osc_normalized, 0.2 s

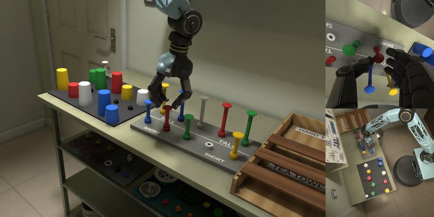R 646 -356 140, -5 12 -99, -42 90 12, 33, tips 0 -28 176, 30 25 178, 0 29 178, -30 26 178. Camera -3 -940 540, 65 61 -44, 70 -71 6

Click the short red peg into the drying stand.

[0.004, 0.007, 0.019, -0.050, -0.027, -0.001, 0.84, 0.000, 0.042, 0.000, 0.000, -0.041, 0.001, 0.000, -0.042, 0.000, 0.000, -0.049, 0.000]
